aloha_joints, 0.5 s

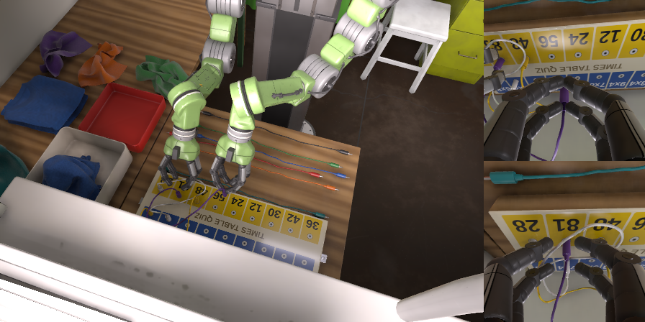R joints -4 -9 38 90 143 108 59, 577 -175 90, 50 -1 -86, 0 100 -1, 24, tips 18 -20 147, 18 20 146, -18 21 147, -18 -22 146. L joints -29 -2 58 66 129 118 70, 576 -27 162, 47 -5 -88, 11 99 1, 0, tips 18 5 146, 18 -7 147, -18 -9 147, -18 9 147. Torso joints 661. Base. Camera 911 99 942, -46 -13 -88, -30 95 2
[-0.515, -0.032, 1.005, 1.154, 2.256, 2.058, 1.220, 0.00, 0.018, 0.005, 0.146, 0.018, -0.007, 0.147, -0.018, -0.009, 0.147, -0.018, 0.009, 0.147, -0.067, -0.164, 0.668, 1.573, 2.498, 1.882, 1.028, 0.19, 0.018, -0.020, 0.147, 0.018, 0.020, 0.146, -0.018, 0.021, 0.147, -0.018, -0.022, 0.146, 0.661, 0.000, 0.000, 0.000]

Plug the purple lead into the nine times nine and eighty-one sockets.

[-0.535, 0.074, 0.941, 1.083, 2.263, 2.014, 1.284, 0.00, 0.018, 0.002, 0.145, 0.018, -0.002, 0.145, -0.018, -0.003, 0.145, -0.018, 0.003, 0.145, 0.037, -0.115, 0.813, 1.529, 2.439, 2.132, 0.775, 0.20, 0.018, -0.021, 0.147, 0.018, 0.021, 0.146, -0.018, 0.022, 0.147, -0.018, -0.022, 0.146, 0.661, 0.000, 0.000, 0.000]
